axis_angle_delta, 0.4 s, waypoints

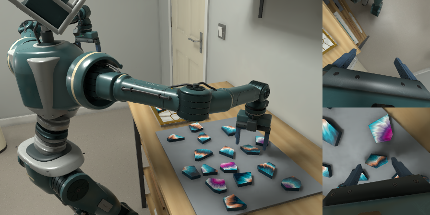R 406 -590 46, 0 0 -100, 24 -97 0, 84. L 353 254 258, 0 0 -100, -23 97 0, 110. Base. Camera -420 -891 619, 67 59 -45, 65 -76 -4

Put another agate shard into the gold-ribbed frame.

right position: 0.0 0.0 -1.7
left position: 0.0 0.0 0.0
base: 0.0 0.0 0.0
